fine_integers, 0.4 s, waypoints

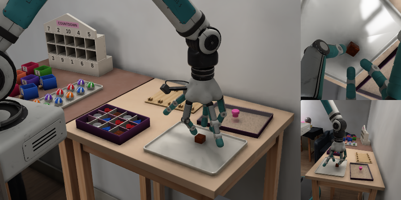R 486 -305 53, 0 0 -100, 89 -46 0, 38, tips 0 -27 147, 112 -37 129, 16 22 147, -16 22 147, -108 -35 134. Camera -480 -670 613, 80 43 -42, 46 -89 -4
48642,-30539,5298,-26839,-16322,-91,3830,0,-2708,14683,11247,-3672,12928,1580,2182,14700,-1585,2238,14664,-10773,-3534,13375

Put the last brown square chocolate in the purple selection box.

48725,-30538,3345,-26836,-16320,-94,3744,0,-2614,14683,11188,-3649,12989,1480,2090,14698,-1542,2140,14662,-11152,-3629,13001
